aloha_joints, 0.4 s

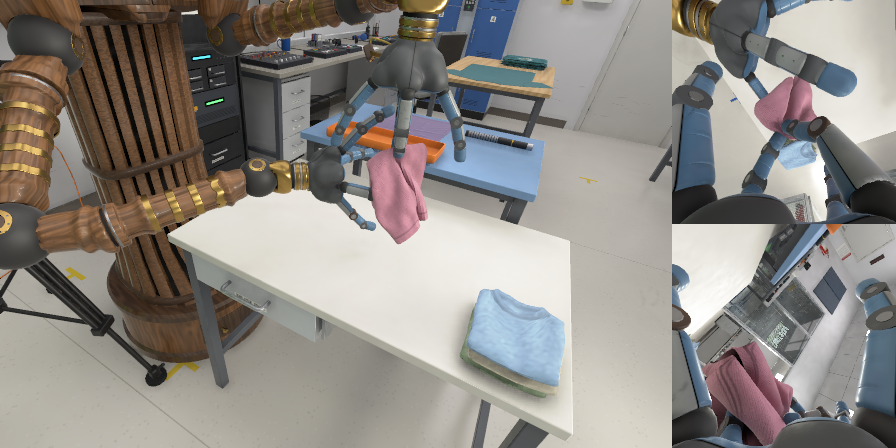R joints 45 60 -95 114 -10 -22 68, 764 93 893, 68 74 -1, -1 2 100, 195, tips 0 -141 158, 125 0 171, 0 140 161, -110 0 179. L joints 13 105 -89 61 103 -98 -15, 813 18 993, 0 0 -100, -43 90 0, 0, tips 0 8 177, 115 0 177, -4 -11 178, -115 0 177. Torso joints 114. Base. Camera 1063 -553 1231, -45 69 -57, 81 58 6
[0.230, 1.838, -1.550, 1.068, 1.793, -1.715, -0.266, 0.00, 0.000, 0.008, 0.177, 0.115, 0.000, 0.177, -0.004, -0.011, 0.178, -0.115, 0.000, 0.177, 0.783, 1.046, -1.661, 1.985, -0.183, -0.389, 1.188, 1.00, 0.000, -0.141, 0.158, 0.125, 0.000, 0.171, 0.000, 0.140, 0.161, -0.110, 0.000, 0.179, 0.114, 0.000, 0.000, 0.000]

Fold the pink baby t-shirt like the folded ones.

[0.230, 1.839, -1.550, 1.068, 1.793, -1.715, -0.265, 0.00, 0.000, -0.014, 0.161, 0.115, 0.000, 0.177, 0.000, 0.024, 0.152, -0.116, 0.000, 0.177, 0.768, 1.071, -1.659, 1.950, -0.167, -0.337, 1.190, 1.00, 0.000, -0.142, 0.158, 0.125, 0.000, 0.171, 0.000, 0.140, 0.160, -0.110, 0.000, 0.179, 0.114, 0.000, 0.000, 0.000]
